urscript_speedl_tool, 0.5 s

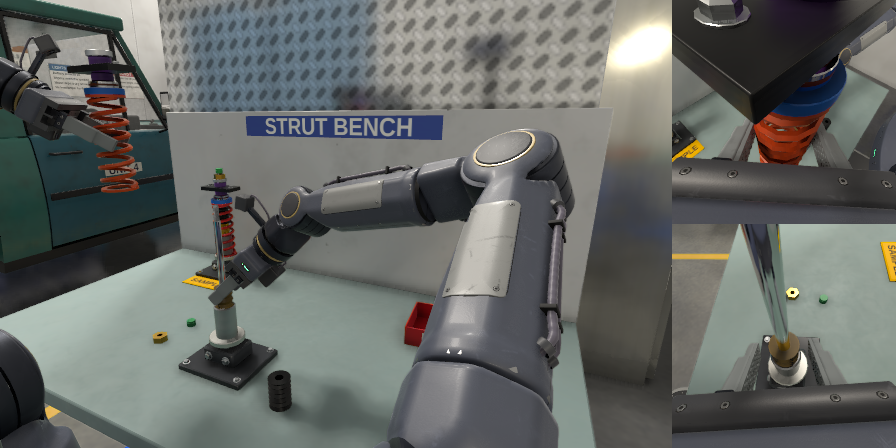R -198 304 655, -68 69 22, 31 0 95, 52. L -371 43 678, 83 53 17, 20 0 -98, 57. Base. Camera 455, 0 27 96, 100 1 0

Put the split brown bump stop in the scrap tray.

speedl(in_tool([0.000, 0.000, 0.021, 0.00, 0.00, 0.00]), a=5) # right
rq_move(200) # right
speedl(in_tool([0.000, 0.000, 0.000, 0.00, 0.00, 0.00]), a=5) # left
rq_move(146) # left
set_base([0.000, 0.000, 0.000])
